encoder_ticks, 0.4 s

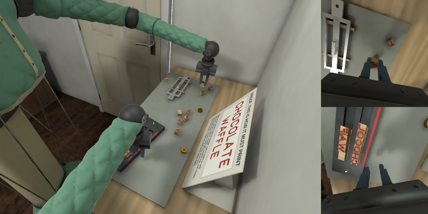R joints 55 46 -81 120 -120 88 -13, 591 -140 83, 0 0 -100, 100 -7 0, 28. L joints 66 42 -76 72 73 -83 -81, 917 367 92, -1 2 -100, 93 -36 -2, 19. Torso joints 870. Base. Camera 697 -542 709, -3 74 -67, 100 5 1
2670,2572,1132,3419,685,3049,1898,28,2795,2523,1179,2873,2875,1107,1122,19,870,0,0,2048

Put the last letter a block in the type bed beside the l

2711,2673,1113,3374,739,2975,1449,28,2777,2527,1158,3036,2860,1070,1239,13,869,0,0,2048
